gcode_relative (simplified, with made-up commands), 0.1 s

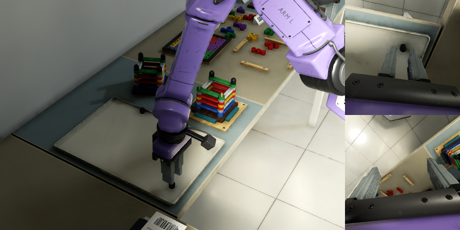R 359 8 1042, 0 0 -100, 0 100 0, 94. L 233 517 828, 0 0 -100, -48 88 0, 25. Base. Camera -453 886 1622, 69 -37 -62, -48 -88 0

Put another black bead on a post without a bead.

T2 G91 G1 X-0.1 Y0.1 Z-2.7
